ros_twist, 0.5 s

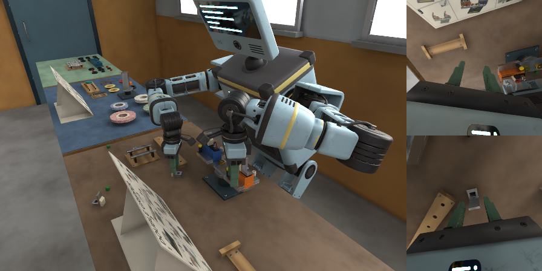R 439 -73 44, 1 0 -100, 63 78 1, 43. L 433 319 229, 1 1 -100, -47 -88 -1, 43. Base. Camera 820 838 701, -44 -77 -47, -86 51 -3

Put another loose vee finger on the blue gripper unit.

right_twist: {linear: {x: 0.000, y: 0.000, z: -0.036}, angular: {x: 0.00, y: 0.00, z: 0.00}}
right_gripper: {position: 0.043}
left_twist: {linear: {x: 0.000, y: 0.000, z: 0.000}, angular: {x: 0.00, y: 0.00, z: 0.00}}
left_gripper: {position: 0.043}
cmd_vel: {linear: {x: 0.000, y: 0.000}, angular: {z: 0.000}}
